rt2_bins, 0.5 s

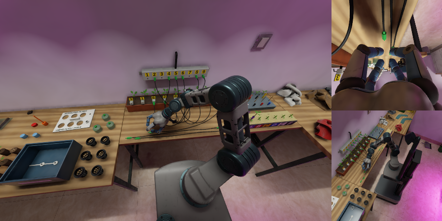R 416 199 84, 2 63 -78, -68 58 45, 29, tips 0 -24 158, 24 0 157, 0 23 158, -24 0 157. Base. Head -8 50. Camera 17 152 724, 64 -9 -77, -14 -99 0

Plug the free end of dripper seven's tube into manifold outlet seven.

0 129 128 122 128 128 128 209 128 128 128 128 128 128 128 128 128 128 128 128 128 128 128 128 128
